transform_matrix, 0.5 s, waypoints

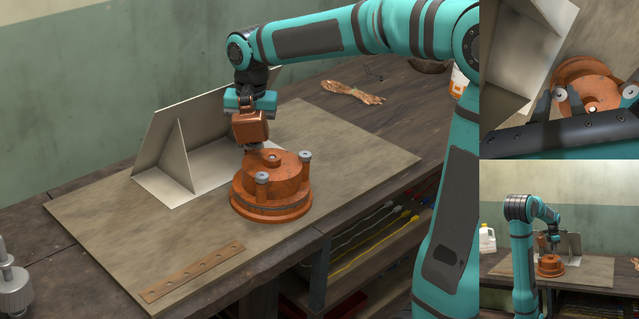R 572 1 125, 0 0 -100, -75 -66 0, 31. Camera -311 791 841, 64 -55 -54, -65 -76 0
matrix: 0.659 -0.752 0.002 0.572 -0.752 -0.659 0.002 0.001 0.000 -0.002 -1.000 0.125; gripper: 0.031

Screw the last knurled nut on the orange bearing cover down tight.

matrix: -0.235 -0.972 0.000 0.572 -0.972 0.235 0.000 0.001 0.000 0.000 -1.000 0.125; gripper: 0.019
